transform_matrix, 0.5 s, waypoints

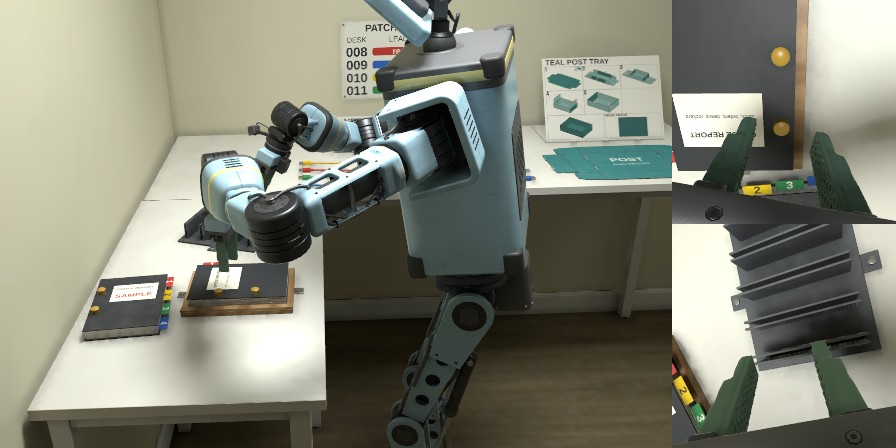R 486 -53 985, 41 17 -90, -5 -98 -21, 45. L 417 290 973, 2 1 -100, -7 100 1, 45. Base. Camera -192 1502 1692, 26 -86 -43, -96 -28 -2
right matrix: 0.913 -0.047 0.405 0.486 -0.125 -0.978 0.169 -0.053 0.388 -0.205 -0.898 0.985; gripper: 0.045
left matrix: -0.997 -0.072 0.017 0.417 -0.072 0.997 0.010 0.290 -0.018 0.008 -1.000 0.973; gripper: 0.045
base: 0.000 0.000 0.000

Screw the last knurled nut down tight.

right matrix: 0.913 -0.047 0.406 0.486 -0.125 -0.978 0.169 -0.053 0.389 -0.205 -0.898 0.985
left matrix: -0.902 -0.432 0.010 0.386 -0.432 0.902 -0.008 0.281 -0.006 -0.011 -1.000 0.961
